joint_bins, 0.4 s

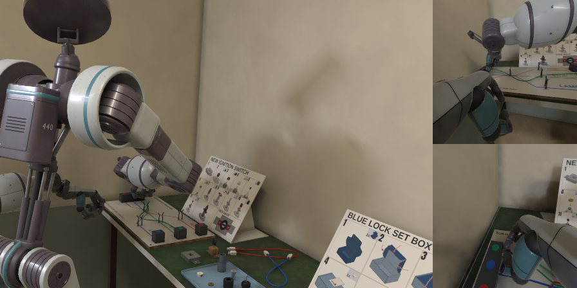R joints 69 5 -83 74 9 -76 127, 781 194 834, 32 36 -88, 77 -64 2, 0, tips 20 44 132, 27 72 136, 9 56 79. L joints -12 31 0 127 43 -44 17, 452 200 831, 14 -49 -86, -98 6 -19, 10, tips 24 -37 134, 26 -79 135, 8 -54 93. Torso joints 540. Base. Camera -975 -980 1481, 90 41 -17, 42 -91 6

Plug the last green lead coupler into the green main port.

128 130 128 130 128 128 129 0 128 128 128 128 128 128 128 128 128 128 128 128 128 128 128 128 20 128 128 128 128 128 128 128 128 128 128 128 128 128
